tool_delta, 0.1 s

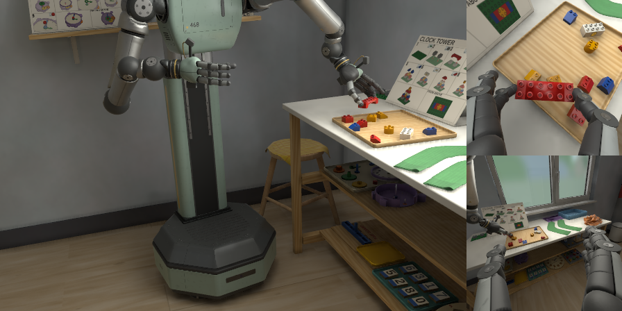R -30 233 1432, 99 7 -12, -12 2 -99, 126, tips 0 -75 145, 23 74 147, 0 74 147, -23 74 147. L 470 415 1697, 48 76 -43, -68 1 -74, 88, tips 0 55 145, 23 -80 144, 0 -51 147, -23 -80 144. Base. Camera 1253, -2 34 94, 100 7 0

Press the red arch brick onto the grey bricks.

R500500500500500500500 L474466471510500488485t500460494i500502500m500558483r500501501 B500500500
